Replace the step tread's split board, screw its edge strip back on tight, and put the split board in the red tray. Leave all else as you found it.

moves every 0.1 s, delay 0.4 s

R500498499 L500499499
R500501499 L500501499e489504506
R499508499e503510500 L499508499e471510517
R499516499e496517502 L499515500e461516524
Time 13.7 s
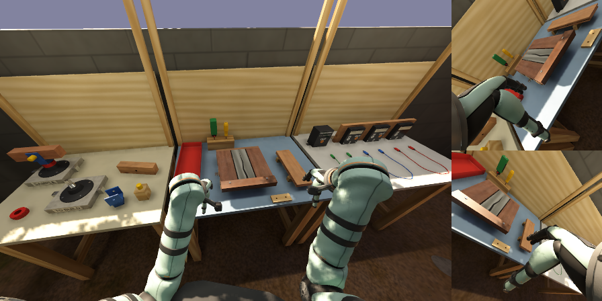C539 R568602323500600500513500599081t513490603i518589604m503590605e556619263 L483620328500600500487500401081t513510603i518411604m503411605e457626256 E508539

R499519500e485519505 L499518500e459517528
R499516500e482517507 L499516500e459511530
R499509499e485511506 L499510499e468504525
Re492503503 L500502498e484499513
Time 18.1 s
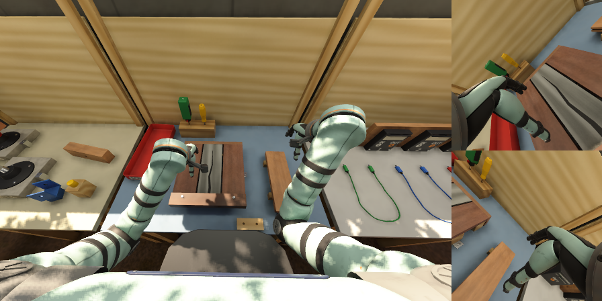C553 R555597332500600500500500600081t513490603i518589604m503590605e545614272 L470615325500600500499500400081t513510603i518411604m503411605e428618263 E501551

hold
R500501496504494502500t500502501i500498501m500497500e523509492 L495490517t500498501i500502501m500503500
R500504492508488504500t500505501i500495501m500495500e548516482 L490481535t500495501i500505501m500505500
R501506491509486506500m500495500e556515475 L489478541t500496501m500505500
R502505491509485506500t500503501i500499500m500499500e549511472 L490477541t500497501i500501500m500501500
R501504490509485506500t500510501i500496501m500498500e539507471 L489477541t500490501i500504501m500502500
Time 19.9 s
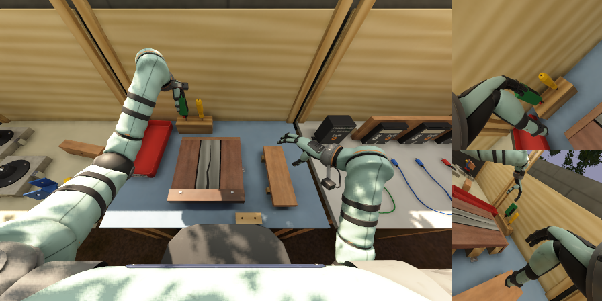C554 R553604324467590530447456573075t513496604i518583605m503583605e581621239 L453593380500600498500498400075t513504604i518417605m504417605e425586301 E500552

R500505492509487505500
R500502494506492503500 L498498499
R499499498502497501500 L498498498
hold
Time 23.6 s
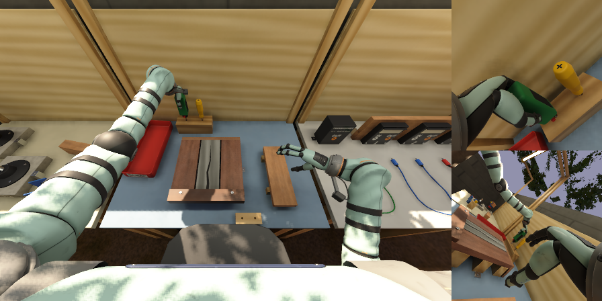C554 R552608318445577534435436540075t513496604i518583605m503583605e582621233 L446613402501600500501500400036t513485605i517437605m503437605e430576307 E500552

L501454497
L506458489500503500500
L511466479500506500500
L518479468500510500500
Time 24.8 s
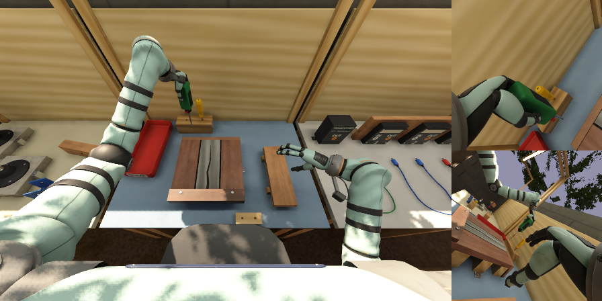C554 R552608318445577534435436540075t513496604i518583605m503583605e582621233 L461586377500600501474501403036t513485605i517437605m503437605e425583302 E500552

L527496455499514499500
L527496455499514500500e502506495
L526496455499514500500e503504497
L526497455498514500500e501502499
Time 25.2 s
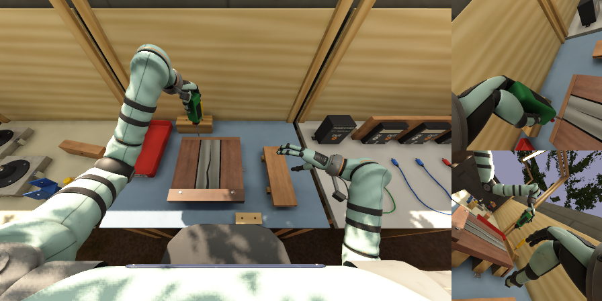C554 R552608318445577534435436540075t513496604i518583605m503583605e582621233 L472585358500600501455501411036t512485605i517437605m503437605e425590298 E500552

L527498454498514500500e502501500
L527499454499514499500e504501500
L526501454499513499500e506502500
L526504455499512500500e509503500
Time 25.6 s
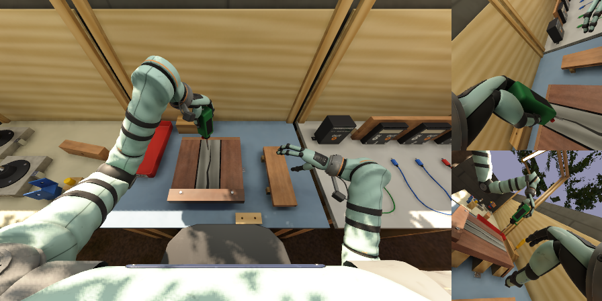C554 R552608319445577534435436540075t513496604i518583605m503583605e582621233 L484584339500600501437501422036t512485605i517437605m503437605e425593296 E500552

L526505455499512500500e513504500
L526505455499512500500e516505499
L524505458499511500500e517505499
L515502473499507499500e511503499
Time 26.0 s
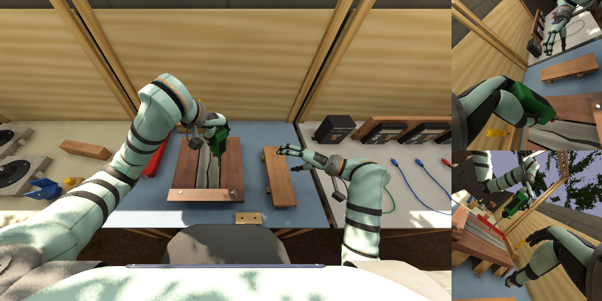C554 R552608319445577534435436540075t513496604i518583605m503583605e581621233 L495585320500600501423501436036t512485605i517437605m503437605e427594296 E500552

L505500489e503502500
hold
hold
hold
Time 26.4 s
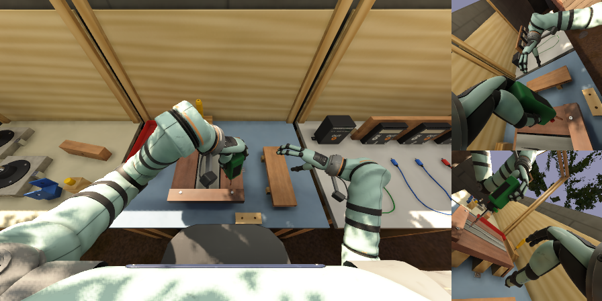C554 R552608319445577534435436540075t513496604i518583605m503583605e581621233 L506588303500600501414500449036t512485605i517437605m503437605e433596295 E500552

hold
L499500494
L499503490t504468489
L499505492
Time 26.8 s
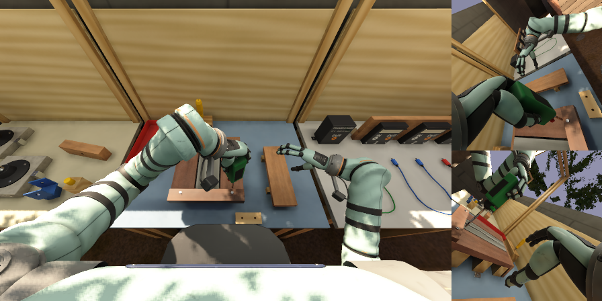C554 R552608319445577534435436540075t513496604i518583605m503583605e582621233 L507588302501600500414501450036t512485605i517437605m503437605e434596295 E500552

L499506497
L499508499
L499508499e502512488
L499504499
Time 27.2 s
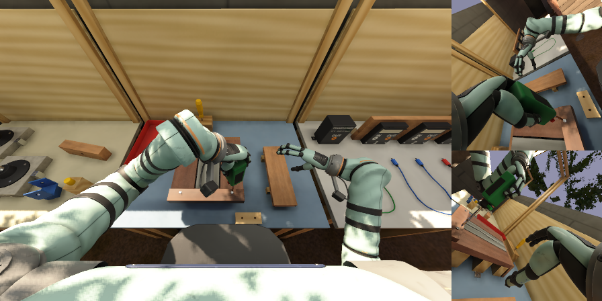C554 R552608319445577534435436540075t513496604i518583605m503583605e581621233 L506590300501600500414501450036t512485605i517437605m503437605e433597295 E500552

L499504499500500501500
hold
hold
hold
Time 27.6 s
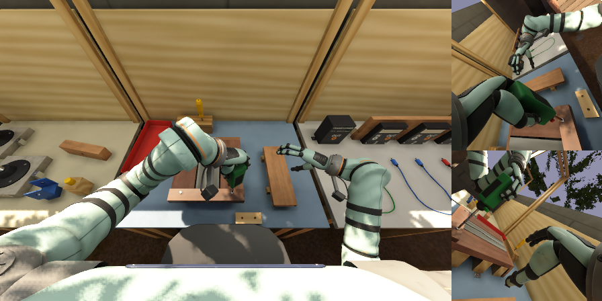C554 R552608319445577534435436540075t513496604i518583605m503583605e581621234 L507593299501600500414501450036t513486604i517437605m503437605e434601291 E500552

hold
L498503500
hold
hold
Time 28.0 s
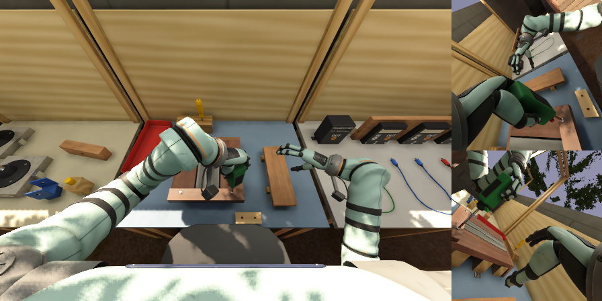C554 R552608319445577534435436540075t513496604i518583605m503583605e581621234 L507593300500600500413500450036t513486604i517437605m503437605e434601292 E500552

L499503500
hold
hold
hold
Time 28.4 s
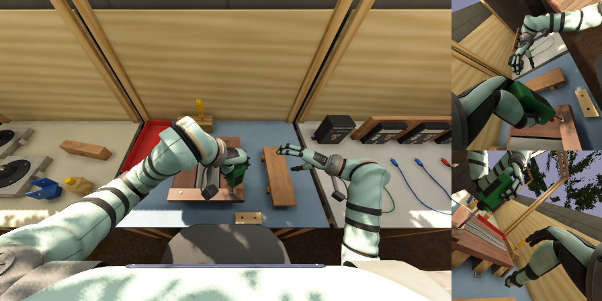C554 R552608319445577534435436540075t513496604i518583605m503583605e581621234 L507593300500600500414501450036t513486604i517437605m503437605e434600292 E500552

hold
L498503500
hold
hold
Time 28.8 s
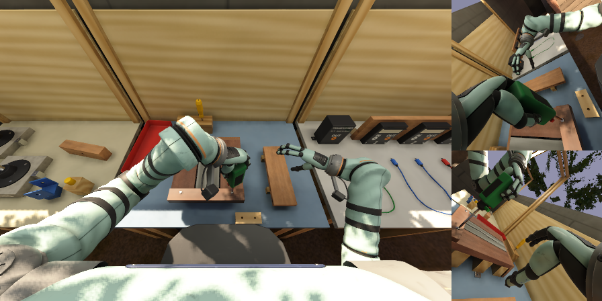C554 R552608319445577534435436540075t513496604i518583605m503583605e581621234 L507592300500600500414500450036t513486604i517437605m503437605e434600292 E500552

hold
hold
L499502499
hold
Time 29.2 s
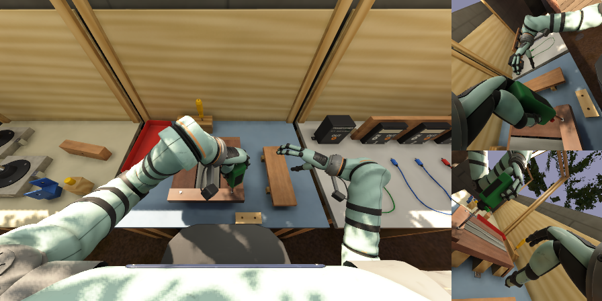C554 R552608319445577534435436540075t513496604i518583605m503583605e581621234 L506592300500600500414500450036t513486604i517437605m503437605e434600292 E500552

L499503499
hold
hold
hold
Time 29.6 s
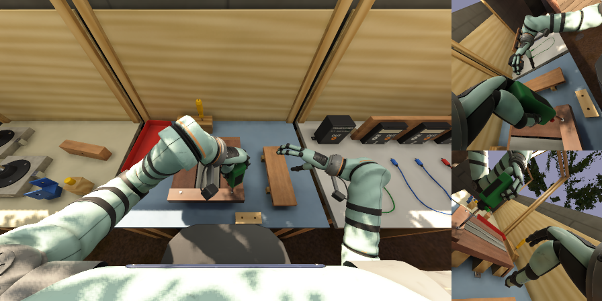C554 R552608319445577534435436540075t513496604i518583605m503583605e581621234 L506592300500600500414500450036t513486604i517437605m503437605e434600292 E500552

L499503500
hold
L499503500
hold
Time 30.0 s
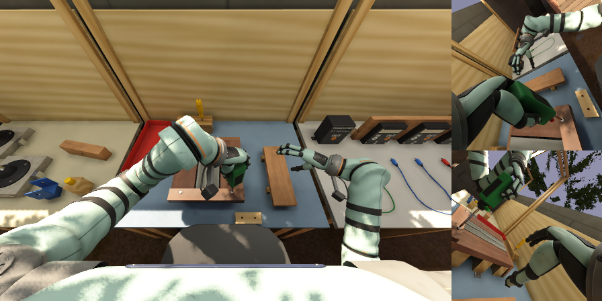C554 R552608319445577534435436540075t513496604i518583605m503583605e581621234 L507592300500600500414500450036t513486604i517438605m503437605e434600293 E500552

hold
L499502499
hold
hold
